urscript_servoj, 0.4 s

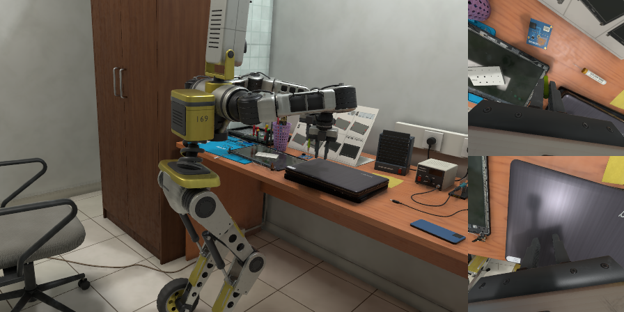R joints 103 36 -111 100 -83 72 23, 459 -143 856, 4 4 -100, 62 -79 0, 26. L joints 96 6 -107 50 -76 83 -110, 570 61 872, -1 3 -100, 47 -88 -3, 10. Torso joints 336. Base. Camera -671 -1324 1320, 49 82 -29, 86 -50 4
servoj([1.7906, 0.6357, -1.9426, 1.7455, -1.4520, 1.2534, 0.3990]) # right
rq_move(194) # right
servoj([1.6786, 0.0988, -1.8598, 0.8682, -1.3213, 1.4564, -1.9177]) # left
rq_move(231) # left
set_torso([0.336])
set_base([0.000, 0.000, 0.0000])

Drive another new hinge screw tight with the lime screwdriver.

servoj([1.6983, 0.0998, -1.8920, 0.8780, -1.2872, 1.4412, -0.9457]) # left
rq_move(255) # left
set_base([0.000, 0.000, 0.0002])
